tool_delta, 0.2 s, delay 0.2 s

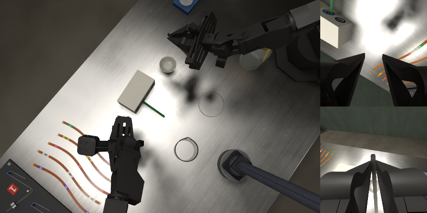R 31 673 316, -79 53 30, 35 0 94, 5. L -132 796 54, -28 92 28, -11 26 -96, 33. Camera 886, 0 98 18, 100 0 0

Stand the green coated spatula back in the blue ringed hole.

R500500500500500500495 L572439498529491534501
